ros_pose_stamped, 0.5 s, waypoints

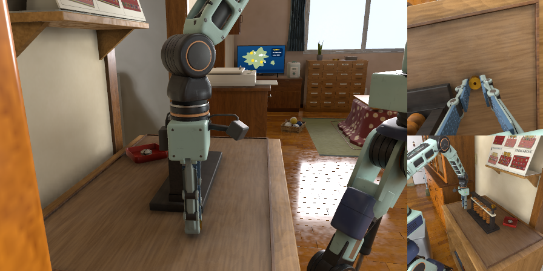R 579 -116 37, 0 0 -100, 60 80 0, 25. Base. Camera 846 346 339, -51 -81 -27, -84 54 -2
pose: {position: {x: 0.5793, y: -0.1159, z: 0.0371}, orientation: {x: -0.317, y: -0.948, z: 0.000, w: 0.002}}
gripper: {position: 0.0252}
base: {forward: 0.0000, left: 0.0000, turn_left: 0.000}

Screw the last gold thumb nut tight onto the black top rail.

pose: {position: {x: 0.5792, y: -0.1171, z: 0.1067}, orientation: {x: 0.020, y: -1.000, z: 0.003, w: 0.002}}
gripper: {position: 0.0169}
base: {forward: -0.0001, left: -0.0001, turn_left: 0.000}
